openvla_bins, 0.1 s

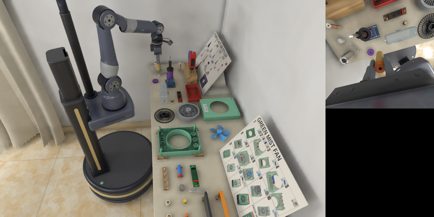R -31 -315 1491, 3 73 69, 6 68 -73, 25. Base. Camera 1764, -3 -73 -68

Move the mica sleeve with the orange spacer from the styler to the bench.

124 142 138 129 138 140 45 128 128 128
